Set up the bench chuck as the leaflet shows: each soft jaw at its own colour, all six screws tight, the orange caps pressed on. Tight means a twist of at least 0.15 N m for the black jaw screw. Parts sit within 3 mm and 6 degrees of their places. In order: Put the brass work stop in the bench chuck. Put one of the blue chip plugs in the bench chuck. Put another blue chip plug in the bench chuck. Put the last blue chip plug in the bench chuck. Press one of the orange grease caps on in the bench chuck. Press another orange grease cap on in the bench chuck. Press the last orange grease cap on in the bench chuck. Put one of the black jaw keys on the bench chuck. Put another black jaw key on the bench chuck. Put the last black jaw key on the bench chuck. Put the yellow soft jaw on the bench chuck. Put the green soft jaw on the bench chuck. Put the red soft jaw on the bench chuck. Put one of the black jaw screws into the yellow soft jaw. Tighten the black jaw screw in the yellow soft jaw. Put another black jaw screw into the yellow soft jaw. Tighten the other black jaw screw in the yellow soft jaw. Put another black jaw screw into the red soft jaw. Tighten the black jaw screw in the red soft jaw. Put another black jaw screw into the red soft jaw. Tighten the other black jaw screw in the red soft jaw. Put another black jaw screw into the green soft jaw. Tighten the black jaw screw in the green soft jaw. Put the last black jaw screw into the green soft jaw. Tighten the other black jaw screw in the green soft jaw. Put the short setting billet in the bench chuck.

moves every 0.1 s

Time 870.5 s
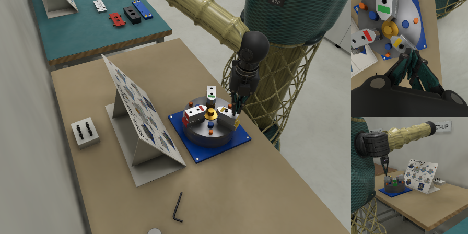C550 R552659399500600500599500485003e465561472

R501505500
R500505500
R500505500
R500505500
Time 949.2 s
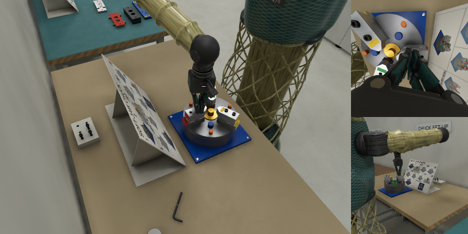C550 R521666406500600500400500498003e449574497

R500500500500550500500e500504500
R500500500500550500500
R500500500500550499500
R500500500500550499500e499505502
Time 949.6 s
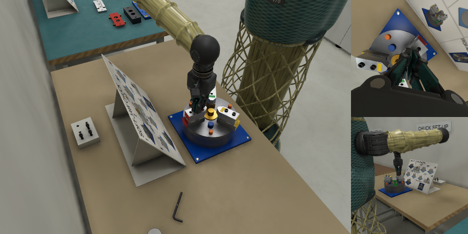C550 R521666406500600500427500568003e449575498

R500500500501550499500
R500500500501550500500
R500500500500550500500e499503502
R500500500500549500500
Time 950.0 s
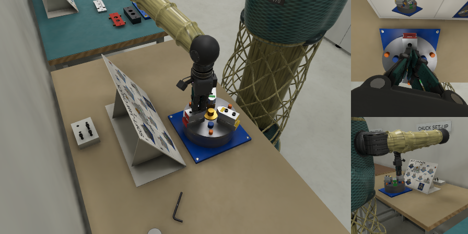C550 R521666406500600500494500600003e449577498

R500500500500542500500
R500500500500532500500e500504500
R500500500500518500500
R500500500500506500500
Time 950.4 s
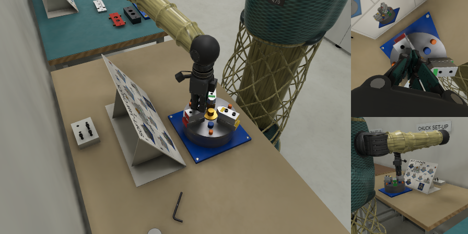C550 R521666406500600500542500591003e449578498

hold
hold
R500500500500488500514
R500500500500476500512
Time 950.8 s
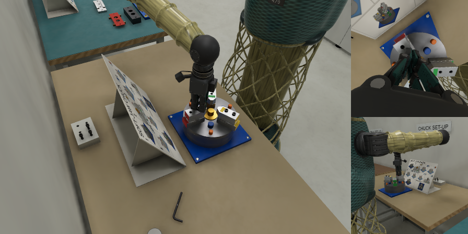C550 R521666406500600500536500593003e449578498

R500500500500464500500
R500500500500454500500e500498500
R500500500500450500500
R500500500500450500500
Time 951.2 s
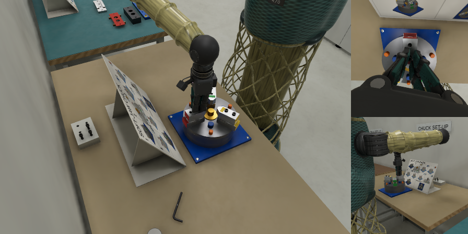C550 R520666406501600500473500596017e449577498

R501500500500450501500e500497499
R501500500499450501500
R501500500500450500500
R500500500500450500500e500499500
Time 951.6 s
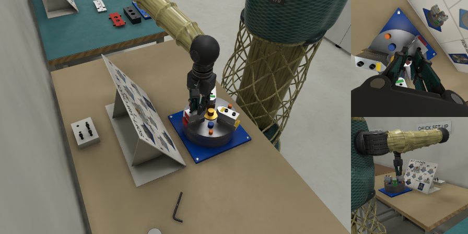C550 R521666406500600500414500550018e449575497

R500499500500450500500
R501500500500450500500
R501500500500451500500e500498500
R500500500500450500500
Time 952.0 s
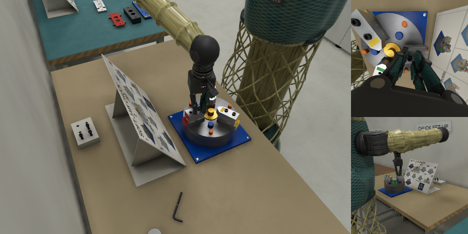C550 R521666406500600500403500477018e449574497

R500499500499450500500
R500499499499450501500e499498501
R501500500500450501500
R501500500500450500500
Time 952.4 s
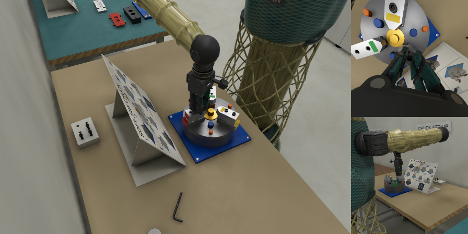C550 R521666406500600500447500415018e450573497

R500500500500450500500e501499499
R500500500500450501500
R500500500500450500500
R501499500500450500500e500499500
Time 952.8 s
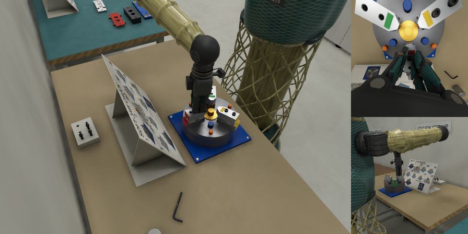C550 R520666406500600500520500402018e450571497

R501500500500450500500
R500500500500451500500
R500500500500450501500e499499501
R501499500499450501500
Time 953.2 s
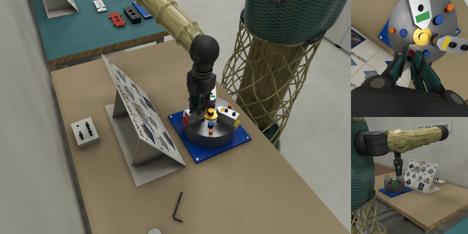C550 R520666406500600500582500443018e450571496

R501500500500451500500
R500500500500458500500
R500499499500468500500e500501500
R500499500500482500500
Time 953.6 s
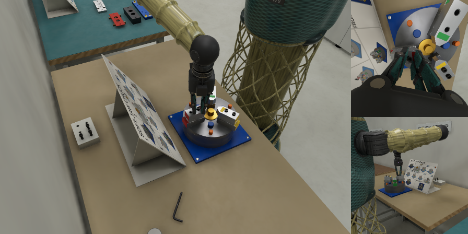C550 R521666406500600500600500503018e450570496

R500500500500494500500
hold
hold
R501500500500512500482
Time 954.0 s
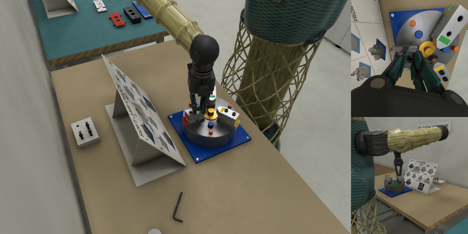C550 R520666406500600500600500509018e450571496

R501500500500524500500
R501499500500536500500
R501499500500546500500e500503500
R501500500500550500500
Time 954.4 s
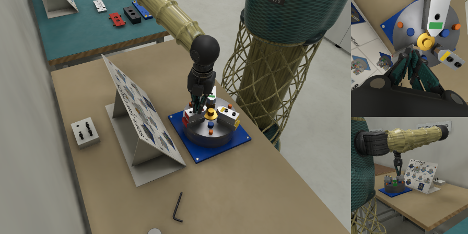C550 R521666406500600500590500457004e450571496

R500500500500551500500
R500500500500551499500e499504502
R500500500500551499500
R500500500500551500500
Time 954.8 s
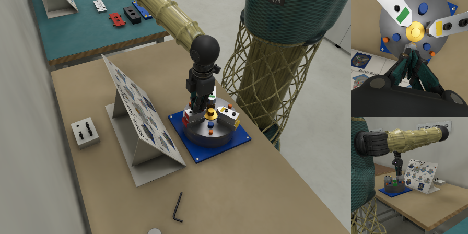C550 R521666406500600500534500406003e450572497

R501500500500551500500e499503501
R501500500500550500500
R500500500500550499500
R500500500500551499500e499505502
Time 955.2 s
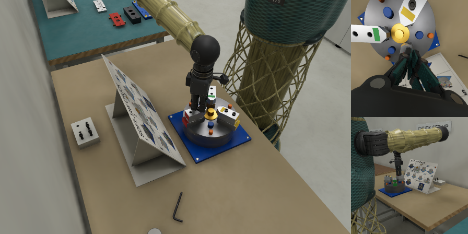C550 R521666406500600500459500409003e450572497

R500500500500551500500
R500500500500551500500
R501500500500550499500e500504500
R501500500500550499500
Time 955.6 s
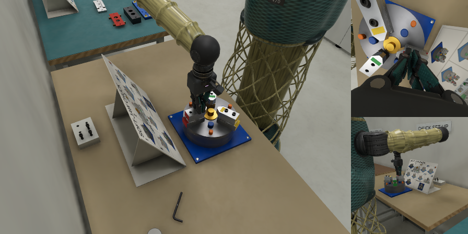C550 R521666406500600500407500464003e449574497

R500500500500551499500
R500500500500551500500e499506502
R500500500501551500500
R500500500501551499500
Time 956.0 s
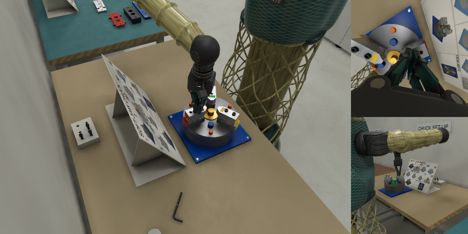C550 R521666406500600500409500540003e449575497

R501500500500551500500
R501500500500549500500e500504500
R501500500500540500500
R500500500500532500500
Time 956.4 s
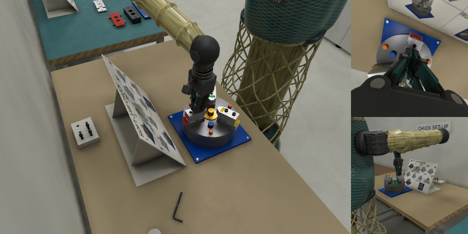C550 R521666406500600500457500590003e449576498

R500500500500528499500
R500500500500527499500e500505501
R500500500500527500500
R500500500500525500500
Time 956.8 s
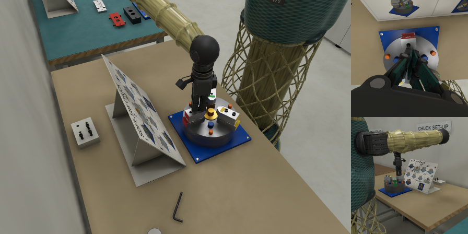C550 R521666406500600500499500600003e449577498

R501500500500516500500
hold
hold
R500500500500490500514
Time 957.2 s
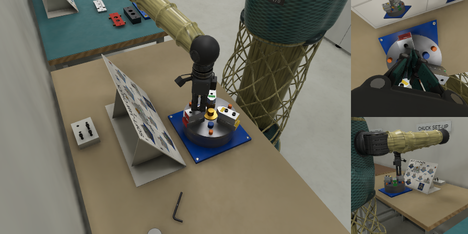C550 R521666406500600500513500599003e449577498

R500500500500479500512
R501501500500467500500e500502500
R501500500500458500500
R500500500500455500500
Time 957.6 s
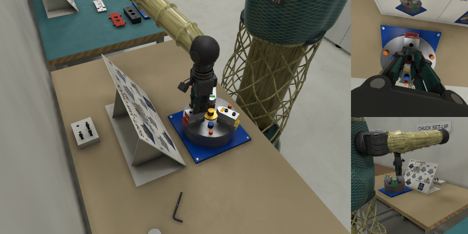C550 R521666406500600500466500594018e449577498

R500499500500457500500
R501500500500465500500e500500500
R501500499500474500500
R500500500500486500500
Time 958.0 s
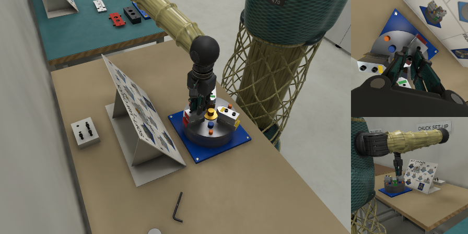C550 R521666406501600501422500563018e449576497

hold
hold
hold
R500500500500512500482
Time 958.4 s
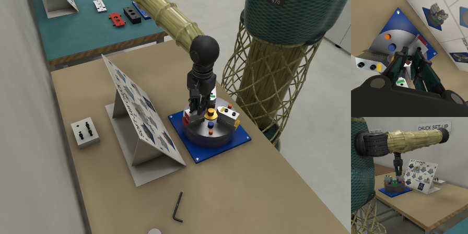C550 R521666406501600500420500560018e449576498

R500500500500523500500
R501499500500527500500
R501500500500527500500e500503500
R501500500500527500500
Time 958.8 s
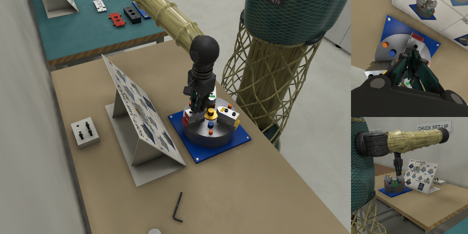C550 R521666406500600500448500586004e449576498

R501500500500528500500
R501500500500528500500
R501500500500527500500e500504500
R500500500500527500500
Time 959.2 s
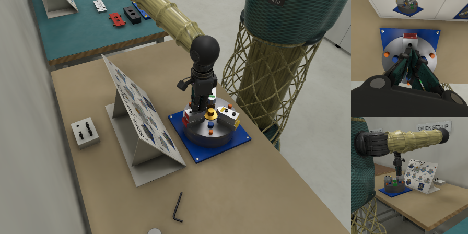C550 R521666406500600500487500599004e449576498

R500501500500526499500
R500501500500517499500
R500500500500496500500
hold
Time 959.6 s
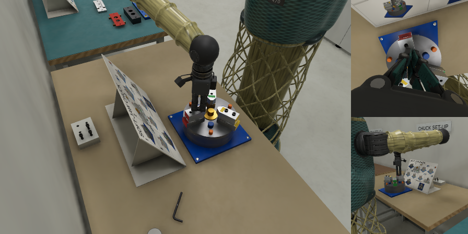C550 R521666406501600500506500600004e449577498

hold
hold
hold
R501500500500496501514
R501500500500493501512
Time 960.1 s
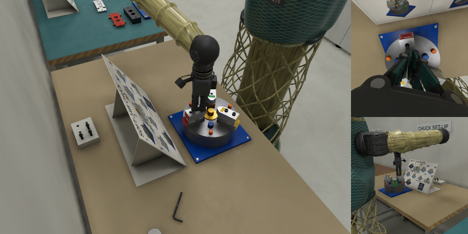C550 R521666406500600500501500600004e449576498

R501500500500495500500
hold
hold
R500492500
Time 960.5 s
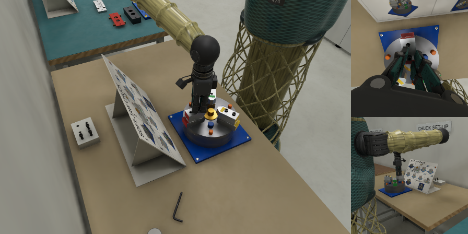C550 R521666406500600500497500600018e449576498

R499483500500499500500
R493470501500496500500e498486508
R485460503501493500500e496482514
R471457505501488500500e492482525
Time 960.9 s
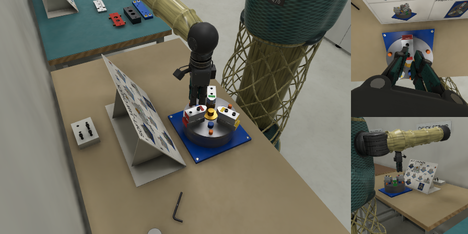C550 R517654407500600500491500600018e448570502

R456460507500483500500
R446468508500481500500
R442474509500480501500
R440480509500479501500e492497536
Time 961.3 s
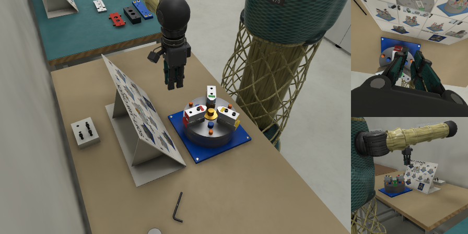C550 R495639411500600500464500593018e444564518

R439482508500478501500e493500534
R439484508501479501500e495500528
R438483506501479501500e496499525
R438483503500479501500
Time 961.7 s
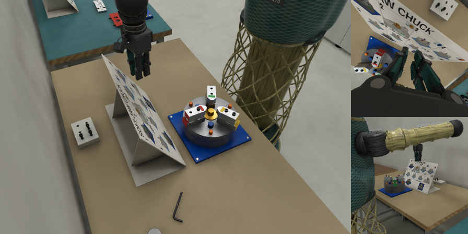C550 R468631414500600500435500576018e441564531

R438483500500479501500
R439483497500479501500
R440483493500479501500
R441484487500478501500e502499487
